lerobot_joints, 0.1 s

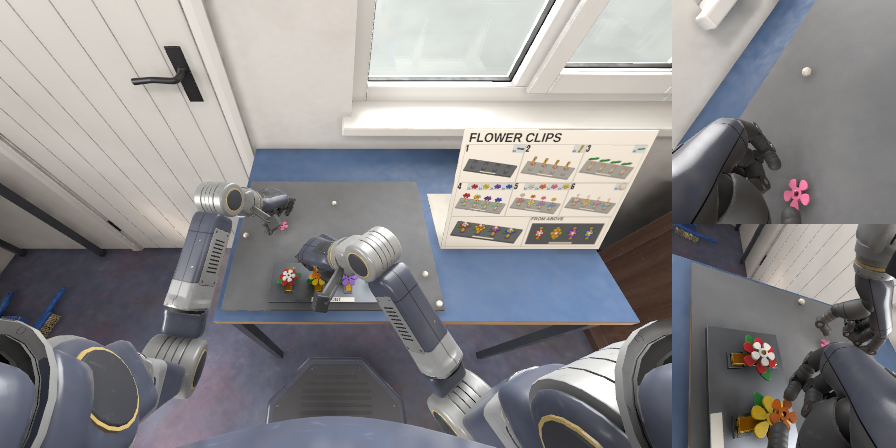R joints -19 6 -17 113 12 -83 -15, 351 43 52, 0 0 -100, 59 81 0, 12, tips 18 27 107, 17 65 108, 6 44 65, -10 41 59, -21 41 53. L joints 36 22 -43 94 29 -75 -20, 513 150 27, -1 0 -100, -85 52 1, 23, tips 17 -20 107, 17 -73 108, 7 -43 74, -10 -40 66, -22 -39 60. Torso joints 539. Base. Head 0 56. Camera 104 1 628, 56 0 -83, 0 -100 0
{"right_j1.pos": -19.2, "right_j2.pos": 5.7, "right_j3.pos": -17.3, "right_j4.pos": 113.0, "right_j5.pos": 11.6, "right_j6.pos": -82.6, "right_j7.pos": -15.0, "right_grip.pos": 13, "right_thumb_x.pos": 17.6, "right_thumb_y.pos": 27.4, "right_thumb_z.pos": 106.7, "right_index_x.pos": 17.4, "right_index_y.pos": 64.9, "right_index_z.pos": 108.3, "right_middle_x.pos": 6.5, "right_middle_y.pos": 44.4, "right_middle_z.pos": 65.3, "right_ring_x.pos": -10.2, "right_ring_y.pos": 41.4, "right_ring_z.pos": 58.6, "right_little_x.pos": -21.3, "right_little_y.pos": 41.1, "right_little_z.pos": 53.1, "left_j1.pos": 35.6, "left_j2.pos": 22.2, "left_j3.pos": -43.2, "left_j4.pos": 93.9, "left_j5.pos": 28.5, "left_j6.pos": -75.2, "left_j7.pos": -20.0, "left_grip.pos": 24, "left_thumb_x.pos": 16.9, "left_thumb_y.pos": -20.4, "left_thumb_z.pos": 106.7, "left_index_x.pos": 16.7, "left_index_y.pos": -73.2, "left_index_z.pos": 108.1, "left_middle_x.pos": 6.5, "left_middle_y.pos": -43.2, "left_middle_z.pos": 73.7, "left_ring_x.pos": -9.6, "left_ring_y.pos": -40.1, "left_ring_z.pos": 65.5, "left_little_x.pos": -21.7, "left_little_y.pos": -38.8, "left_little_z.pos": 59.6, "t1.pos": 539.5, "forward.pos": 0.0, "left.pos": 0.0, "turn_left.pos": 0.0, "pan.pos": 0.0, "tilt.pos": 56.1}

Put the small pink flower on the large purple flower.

{"right_j1.pos": -19.1, "right_j2.pos": 5.7, "right_j3.pos": -17.2, "right_j4.pos": 112.9, "right_j5.pos": 11.8, "right_j6.pos": -82.6, "right_j7.pos": -14.9, "right_grip.pos": 0, "right_thumb_x.pos": 17.3, "right_thumb_y.pos": 29.8, "right_thumb_z.pos": 105.0, "right_index_x.pos": 18.0, "right_index_y.pos": 59.9, "right_index_z.pos": 106.4, "right_middle_x.pos": 6.5, "right_middle_y.pos": 44.5, "right_middle_z.pos": 65.2, "right_ring_x.pos": -10.5, "right_ring_y.pos": 41.7, "right_ring_z.pos": 58.2, "right_little_x.pos": -20.7, "right_little_y.pos": 41.1, "right_little_z.pos": 53.2, "left_j1.pos": 35.7, "left_j2.pos": 21.5, "left_j3.pos": -43.2, "left_j4.pos": 93.8, "left_j5.pos": 28.2, "left_j6.pos": -74.3, "left_j7.pos": -20.4, "left_grip.pos": 24, "left_thumb_x.pos": 16.9, "left_thumb_y.pos": -20.4, "left_thumb_z.pos": 106.7, "left_index_x.pos": 16.7, "left_index_y.pos": -73.2, "left_index_z.pos": 108.0, "left_middle_x.pos": 6.5, "left_middle_y.pos": -43.2, "left_middle_z.pos": 73.8, "left_ring_x.pos": -9.6, "left_ring_y.pos": -40.1, "left_ring_z.pos": 64.9, "left_little_x.pos": -21.5, "left_little_y.pos": -38.8, "left_little_z.pos": 59.7, "t1.pos": 539.5, "forward.pos": 0.0, "left.pos": 0.0, "turn_left.pos": 0.0, "pan.pos": 0.1, "tilt.pos": 56.0}
